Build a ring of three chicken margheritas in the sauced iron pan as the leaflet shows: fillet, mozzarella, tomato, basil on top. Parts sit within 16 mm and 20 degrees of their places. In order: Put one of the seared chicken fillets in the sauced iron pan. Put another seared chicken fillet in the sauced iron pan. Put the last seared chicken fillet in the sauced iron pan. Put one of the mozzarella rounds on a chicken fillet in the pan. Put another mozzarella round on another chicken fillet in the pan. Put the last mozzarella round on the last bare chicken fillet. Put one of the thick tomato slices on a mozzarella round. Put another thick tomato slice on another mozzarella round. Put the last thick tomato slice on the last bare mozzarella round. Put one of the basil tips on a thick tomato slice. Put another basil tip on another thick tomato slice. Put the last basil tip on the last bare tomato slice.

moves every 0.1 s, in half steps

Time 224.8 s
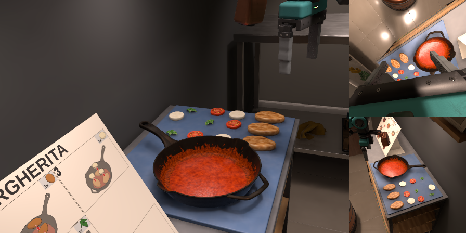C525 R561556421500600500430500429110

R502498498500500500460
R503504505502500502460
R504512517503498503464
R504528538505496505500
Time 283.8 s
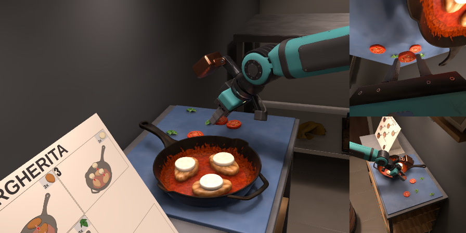C525 R522606463456578544429501429041

R492488361498486500500
R492494361498486500500
R493500367498486500500
R492508379498488500508
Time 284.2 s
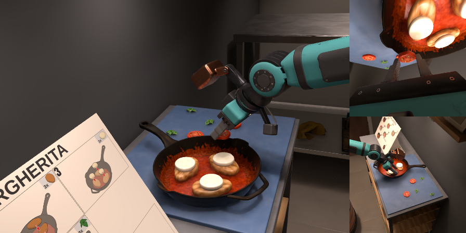C525 R520605441454579541435501424041

R495514403498490502500
R497520432498492502500
R499520459
R500514482500496500500
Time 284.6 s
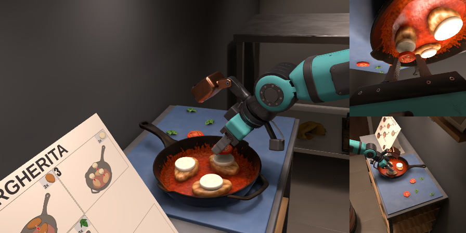C525 R519609430452579538438500422040

R502504492
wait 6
R502498500
hold
hold
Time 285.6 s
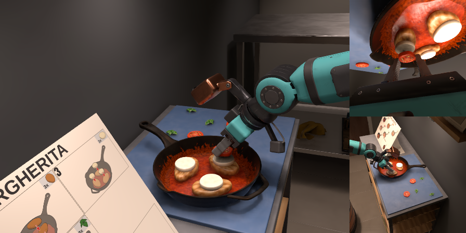C525 R519609430451579538439500421040

R502510500
R502520500
R502524500
R502518498
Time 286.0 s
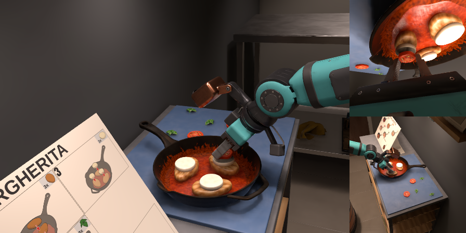C525 R519612430451579538439500421040

R502508498
hold
hold
hold
R500498500500500500517
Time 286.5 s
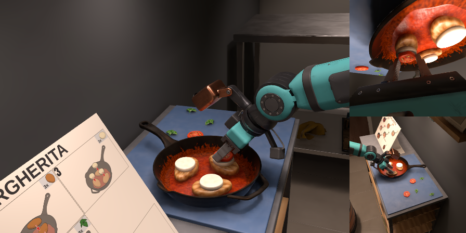C525 R520613430451579538439500421040

R500496500
hold
R502496498
R502490500
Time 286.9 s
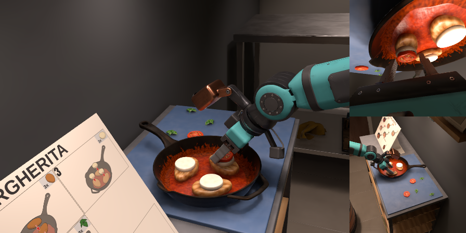C525 R519613430452579538439500421057

R503478503
R508468518500502500500
R517462545500506500500
R526464577500510500500
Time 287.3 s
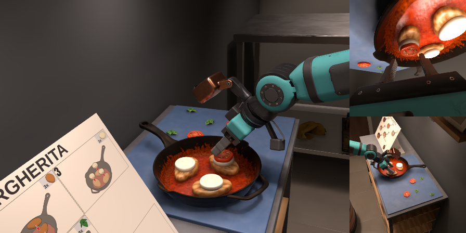C525 R521609434452579538437500422057

R532470605500514500500
R537480621500516500500
R539490628500518500500
R541498630500518500500
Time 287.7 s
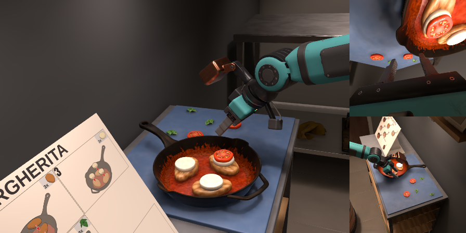C525 R526606453455579542431499428057

R540504632500518498500
R541514630500518498500
R541524628500518498500
R538534617502518500500
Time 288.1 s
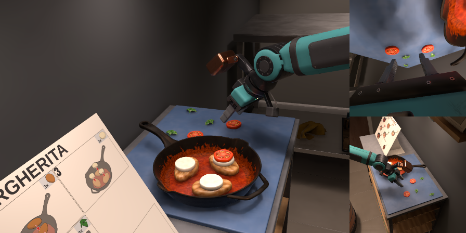C525 R533608473460580545424499435057

R533546602502516500500
R524550575502514500500
R515548544500510498500
R508536520
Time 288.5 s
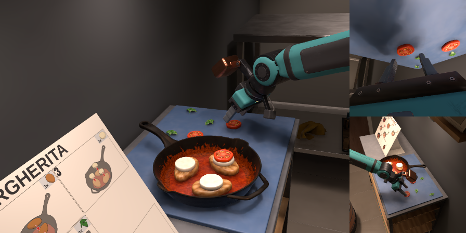C525 R536616486464580548420499440057

hold
R502506500502502500500
hold
hold
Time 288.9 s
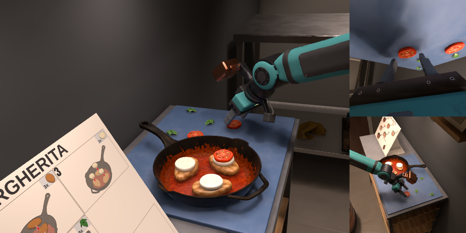C525 R537618486464580549419500441057

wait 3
R498510502
R495520505
R494524507
R495518505
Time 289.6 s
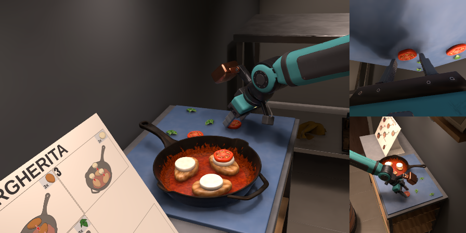C525 R536621487464579549419500441057

R498508502
hold
hold
hold
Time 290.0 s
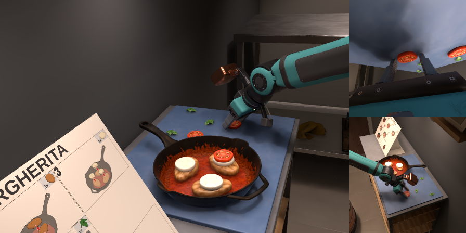C525 R535622487464579549419500441057

R500498498500500500497
R500498498500500500496
R500498498500500500497
hold
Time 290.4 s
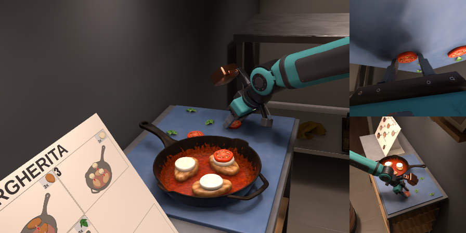C525 R535622487464579549419500441051

R502496498500500500497
hold
R502496498500500500497
hold
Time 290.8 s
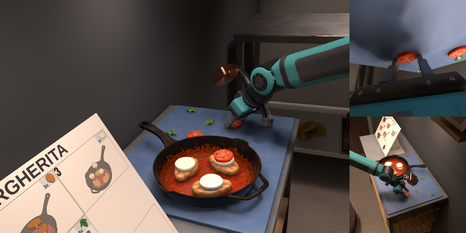C525 R536622487464580549419500441047

R500496498
R498484498500500500497
R497468493
R493446476500494500500
